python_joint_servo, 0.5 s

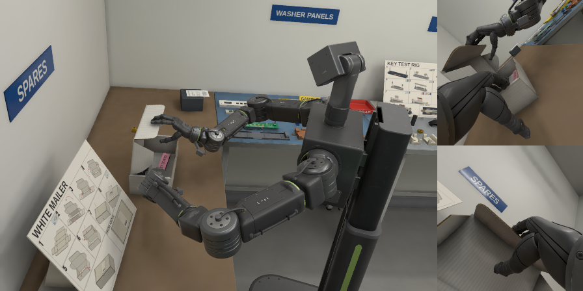R joints 71 32 -90 104 -39 -59 106, 632 -14 999, 89 26 -37, 36 11 93, 70, tips 13 2 104, 18 85 105, 3 84 106, -10 78 102, -23 79 90. L joints 70 53 -80 91 123 -39 -56, 561 135 875, 14 -34 -93, -32 87 -37, 81, tips 13 10 103, 18 -90 104, 4 -90 105, -11 -90 102, -24 -88 86. Torso joints 641. Base. Camera 122 1147 1709, 21 -83 -51, -96 -28 8
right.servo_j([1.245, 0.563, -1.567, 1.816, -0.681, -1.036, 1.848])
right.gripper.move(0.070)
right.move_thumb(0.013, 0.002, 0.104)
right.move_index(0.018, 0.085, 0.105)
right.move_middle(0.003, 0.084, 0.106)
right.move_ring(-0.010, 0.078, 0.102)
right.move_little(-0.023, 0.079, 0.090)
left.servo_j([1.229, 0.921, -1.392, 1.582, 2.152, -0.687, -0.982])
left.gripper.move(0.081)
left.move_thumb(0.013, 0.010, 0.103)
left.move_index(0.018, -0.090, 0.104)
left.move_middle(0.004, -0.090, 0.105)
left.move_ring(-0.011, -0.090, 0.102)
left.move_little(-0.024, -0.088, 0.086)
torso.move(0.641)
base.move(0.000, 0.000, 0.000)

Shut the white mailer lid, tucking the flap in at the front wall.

right.servo_j([1.666, 0.590, -1.580, 1.894, 0.232, -0.831, 1.447])
right.gripper.move(0.063)
right.move_thumb(0.013, 0.003, 0.105)
right.move_index(0.018, 0.078, 0.105)
right.move_middle(0.003, 0.076, 0.106)
right.move_ring(-0.010, 0.076, 0.102)
right.move_little(-0.023, 0.077, 0.091)
left.servo_j([1.238, 0.911, -1.415, 1.572, 2.131, -0.697, -0.965])
left.gripper.move(0.072)
left.move_middle(0.005, -0.070, 0.107)
